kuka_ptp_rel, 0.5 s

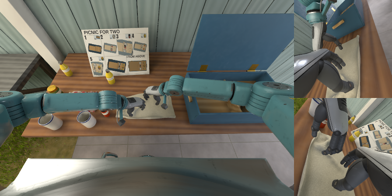R joints 65 29 -93 93 49 -40 22, 454 -28 68, 0 -1 -100, 58 81 -1, 52, tips 15 13 124, 21 80 125, 4 81 125. L joints 61 38 -95 111 34 -45 37, 385 56 68, 0 0 -100, -61 79 0, 52, tips 15 -14 124, 21 -81 125, 4 -81 125. Torso joints 386. Base. Head 0 57. Camera 113 0 628, 54 0 -84, 0 -100 0

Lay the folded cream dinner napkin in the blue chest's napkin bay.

R: PTP_REL {A1 4.44, A2 -12.41, A3 0.76, A4 -25.03, A5 41.88, A6 -1.16, A7 -55.45}
R: GRIP(52.0)
L: PTP_REL {A1 13.03, A2 -8.46, A3 -11.43, A4 -10.47, A5 30.37, A6 13.17, A7 -33.12}
L: GRIP(52.6)
